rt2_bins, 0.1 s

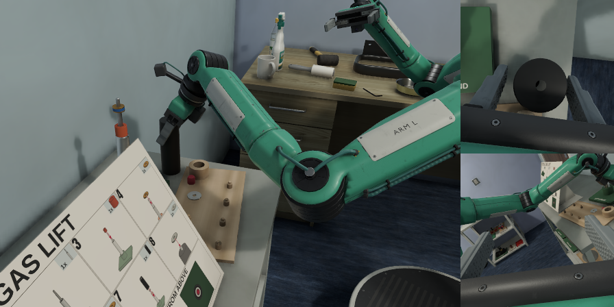R 518 -52 348, -17 98 -7, 94 14 -31, 110. L 733 446 113, 47 18 -87, 35 -94 0, 70. Camera 99 1016 549, 53 -69 -50, -78 -63 4

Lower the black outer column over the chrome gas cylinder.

0 128 128 128 128 128 128 0 128 128 128 128 129 128 186
